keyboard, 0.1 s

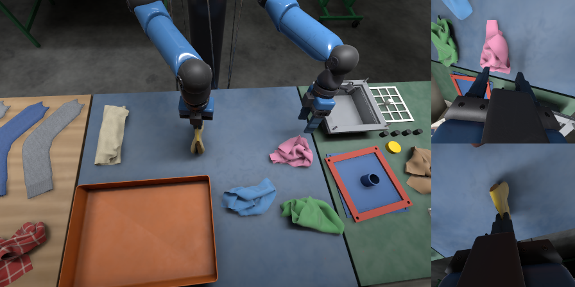R -27 566 305, 0 100 0, -100 0 5, 4. L 349 576 327, 0 95 -31, 1 31 95, 59. Base. Camera 704, 5 92 39, 100 -6 0

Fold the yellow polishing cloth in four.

R> a3 r1 s1 q1 x4
